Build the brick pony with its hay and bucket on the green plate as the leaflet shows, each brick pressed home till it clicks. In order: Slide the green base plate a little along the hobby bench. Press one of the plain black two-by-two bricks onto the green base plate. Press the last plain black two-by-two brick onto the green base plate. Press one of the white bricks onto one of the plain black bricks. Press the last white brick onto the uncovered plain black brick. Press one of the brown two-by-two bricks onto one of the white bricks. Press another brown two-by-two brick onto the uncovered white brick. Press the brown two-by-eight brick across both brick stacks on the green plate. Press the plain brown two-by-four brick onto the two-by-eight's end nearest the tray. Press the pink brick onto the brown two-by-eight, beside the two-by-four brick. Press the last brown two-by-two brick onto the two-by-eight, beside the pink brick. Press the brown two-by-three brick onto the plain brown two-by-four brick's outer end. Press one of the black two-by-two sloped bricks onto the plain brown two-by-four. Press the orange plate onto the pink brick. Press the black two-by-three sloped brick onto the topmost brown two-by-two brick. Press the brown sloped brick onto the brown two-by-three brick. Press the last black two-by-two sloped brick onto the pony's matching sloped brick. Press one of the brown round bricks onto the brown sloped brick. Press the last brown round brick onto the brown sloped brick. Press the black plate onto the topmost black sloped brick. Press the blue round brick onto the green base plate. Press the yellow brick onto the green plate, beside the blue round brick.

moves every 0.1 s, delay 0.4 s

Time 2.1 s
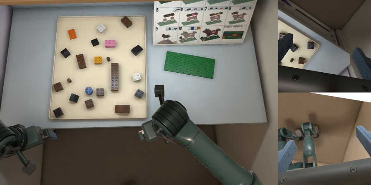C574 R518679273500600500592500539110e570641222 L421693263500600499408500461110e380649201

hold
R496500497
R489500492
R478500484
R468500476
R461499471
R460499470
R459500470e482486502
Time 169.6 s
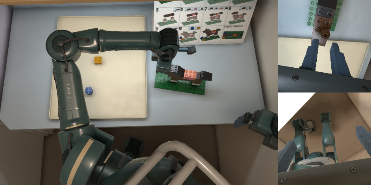C574 R582664269501600500590499455110e617615204 L521716337500600501485501401023e446654327

L438511500
L437512500499499501500
L438513500
L439514500
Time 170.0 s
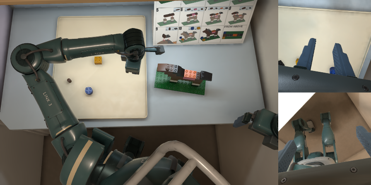C574 R581664269501600500590499455110e617615204 L494717337500600501485501401033e421659318

L440517500
L439519500e477521455
L440521500500499501500e481522457
L443523500e486518461
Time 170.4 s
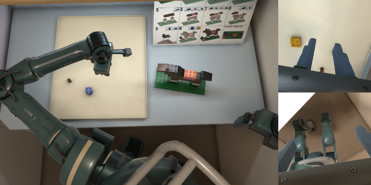C574 R581664269501600500590499455110e617615204 L467722337500600500485500401033e401669301

L449527500e490512467
L458529500e494507476
L473526500e497505486
L487518501
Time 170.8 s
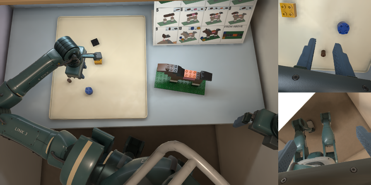C574 R581664269501600500589499455110e617615204 L442730336500600500486500401033e390678281

L496510501
L499503500
hold
hold
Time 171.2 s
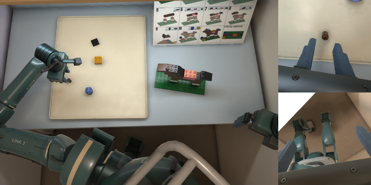C574 R581664269501600500590499455110e617615204 L424741336500600499486499401033e387682270

L504508499
L508516498
L506520498
L502519499
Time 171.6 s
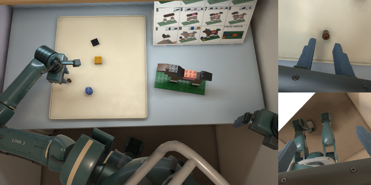C574 R581664269501600500590499455110e617615204 L423744336500600500486500401033e387682270

L500514500
L500508500
hold
hold
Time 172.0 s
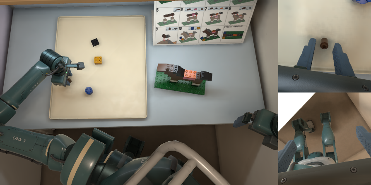C574 R581664269501600500590499455110e617615204 L425751335500600500486499401033e388681272

L500500500500500500468
hold
hold
hold
hold
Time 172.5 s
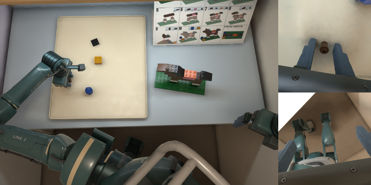C574 R581664269501600500590499455110e617615204 L425753335500600500486500401033e388681273

hold
hold
hold
L503489500500498500500
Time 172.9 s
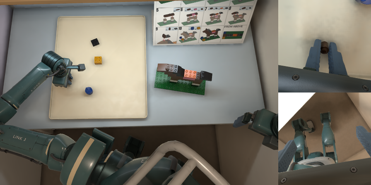C574 R581664269501600500590499455110e617615204 L425754335500600500486500401015e388681273

L508477500500496500500e500502499
L522466501500489500500e502502507
L536459502500481500500
L547459503500476500500
L554464503500474499500
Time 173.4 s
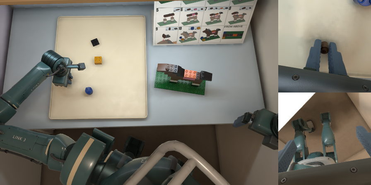C574 R581664269501600500590499455110e617615204 L426749336500600500489500401015e388681272

L557469503500474499500
L559471503499473499500
L560474503499473499500
L562476504500473499500e535471544
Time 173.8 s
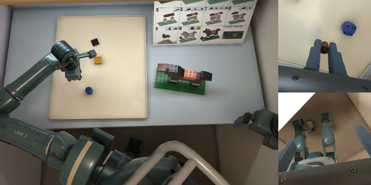C574 R581664269501600500590499455110e617615204 L445732337500600500522500402015e391677284

L562478504500473499500
L563479504500473499500
L563483503500473499500
L564484503500473499500
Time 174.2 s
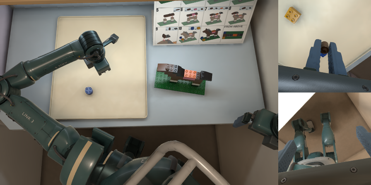C574 R581664269501600500590499455110e617615204 L471721338500600499558500418015e404666304

L564486503500473499500e557478524
L564489503500473499500e560480519
L561493504501476499500e557486514
L554499503500481499500e553493510
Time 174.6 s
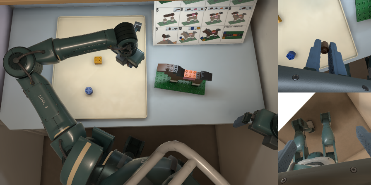C574 R581664269501600500590499455110e617615204 L498713340500600500585500447015e426655320

L537505502500489499500
L520509502500495500500
L507507502
hold
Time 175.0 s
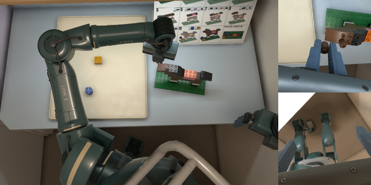C574 R581664269501600500590499455110e617615204 L524710342500600500598500480015e451649327

hold
hold
hold
L500502500
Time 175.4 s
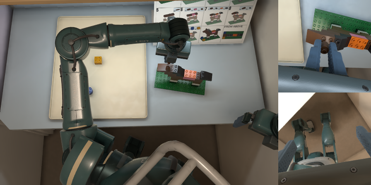C574 R581664269501600500590499455110e617615204 L530712342500600500599500484015e456649328

L499504501501500500500
L499506501
L500506500
L500506500
L500505500
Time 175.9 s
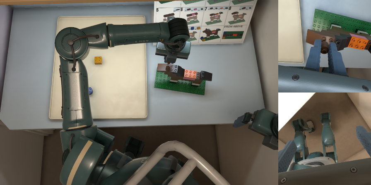C574 R581664269501600500590499455110e617615204 L530713342500600500599500484015e456650328

L500506499
L500506499
L500505499
L500505499
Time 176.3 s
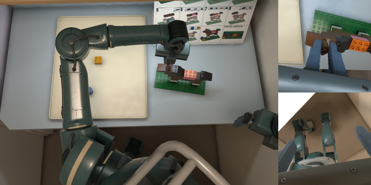C574 R581664269501600500590499455110e617615204 L529715343500600501599500484015e456651328

L500504499
hold
hold
hold
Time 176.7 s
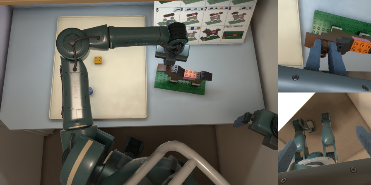C574 R581664269501600500590499455110e617615204 L529717342500600500599500484015e456652328

L500501500
L500502500
L499503500
L500504500
L500504500
L500504500
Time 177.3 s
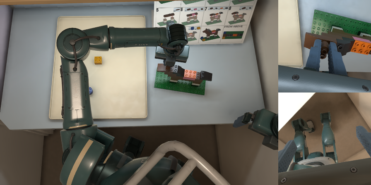C574 R581664269501600500590499455110e617615204 L529718342500600501599500484015e456652328

hold
L500503500
hold
L500503500
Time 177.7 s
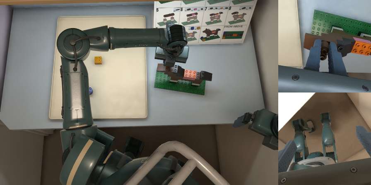C574 R581664269501600500590499455110e617615204 L529720342500600501599500484015e456653329

hold
hold
L500504500
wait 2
L500502500
L500500500500500500510
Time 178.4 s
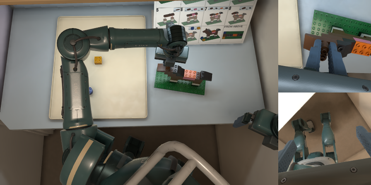C574 R581664269501600500590499455110e617615204 L529720342500600501599500484015e456653329

L500500500500500500508
hold
hold
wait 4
L500498500
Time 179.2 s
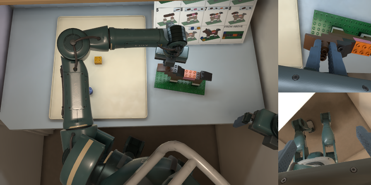C574 R581664269501600500590499455110e617615204 L529720342500600501599500484018e456653329

L500489500
L497479498
L481476489500503500500
L463481479500507500525
L449491475500511500500
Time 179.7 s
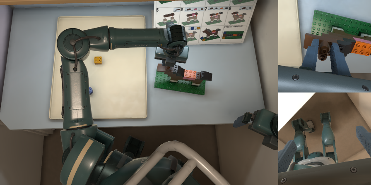C574 R581664269501600500590499455110e617615204 L529718342500600501599500484023e456652328

L442501476500514500500
L438508481500516500500
L437511487499516501500
L437515495499516501500e443523468
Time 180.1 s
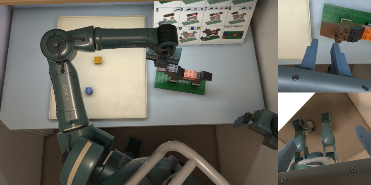C574 R581664269501600500590499455110e617615204 L516710334500600501597500475034e441650325

L438518504500516501500e448526464
L440520516500516501500e456528464
L444522526500516501500e467525468
L451523536500516501500
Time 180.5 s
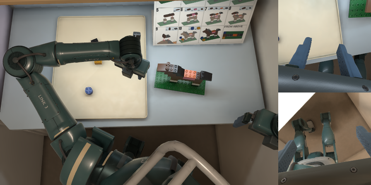C574 R581664269501600500590499455110e617615204 L489714329501600500588499453048e415658313

L459523543500516501500
L466524550500516501500
L473524555500516501500
L480523557500516501500
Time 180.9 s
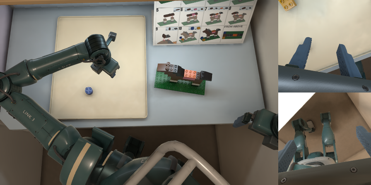C574 R581664269501600500590499455110e617615204 L465723339501600500575499433048e400669300

L485523558501516500500e526493528
L491524557501514500500
L495522552501511501500
L499520536501507501500
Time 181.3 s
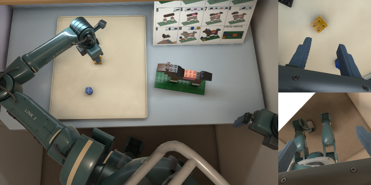C574 R581664269501600500590499455110e617615204 L453733361501600499556498417048e404669304

L501515520502503500500
L501508509
hold
hold
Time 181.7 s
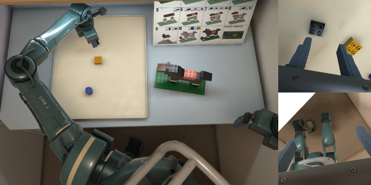C574 R581664269501600500590499455110e617615204 L450742380500600498543498410048e414668315

hold
L500510501
L500521501
L500523500
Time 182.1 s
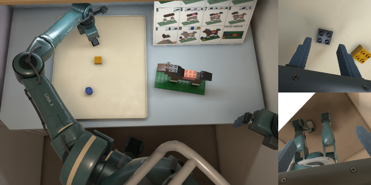C574 R581664269501600500590499455110e617615204 L450745383500600500541500409048e419669318

L500519500
L500512500
L500507500
hold
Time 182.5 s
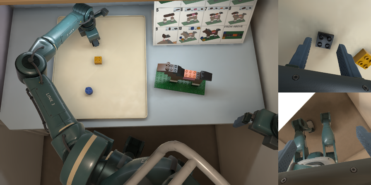C574 R581664269501600500590499455110e617615204 L450752384500600500542500409048e420672319

hold
L500500501500500500472
hold
L500500500
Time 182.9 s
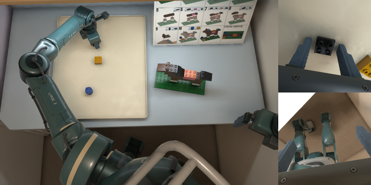C574 R581664269501600500590499455110e617615204 L450755383501600500541500409048e421673319

hold
hold
hold
hold
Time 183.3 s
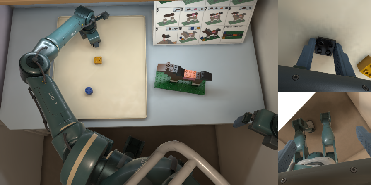C574 R581664269501600500590499455110e617615204 L450755384501600500541500409031e421673319

hold
L501491496
L503482489500501500500
L508473475500504500500
L514469463500507500500
L520469457500508500500
L524470454499508500500
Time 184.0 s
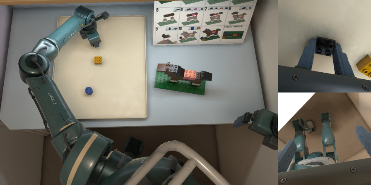C574 R581664269501600500590499455110e617615204 L450754383500600500541500409031e420673319

L528472455499509500500e489494489
L532474457499509500500e496492495
L537474459499509500500e502491501
L540476463499509500500e510490508
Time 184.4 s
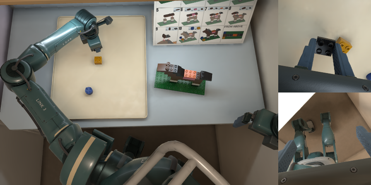C574 R581664269501600500590499455110e617615204 L457740367501600501532501405031e408668309

L545476467499510500500
L548478471499509500500
L551479475499509500500
L553481480500509500500
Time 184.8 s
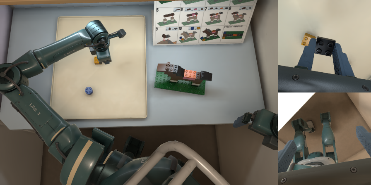C574 R581664269501600500589499455110e617615204 L471728349501600501519501402031e408665309

L556482486500509500500e547479523
L557484491500509500500e551479520
L558486497500509499500e554484517
L558490501500509499500e555489513
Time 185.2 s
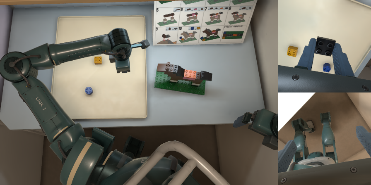C574 R581664269501600500590499455110e617615204 L489720338500600500507500400031e417660316

L554495506500508499500
L548499509500506500500
L533504509500503500500
L518507507500502499500
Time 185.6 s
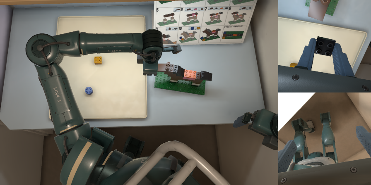C574 R581664269501600500590499455110e617615204 L514713334500600500494500400031e439651325

L507505504
hold
hold
hold
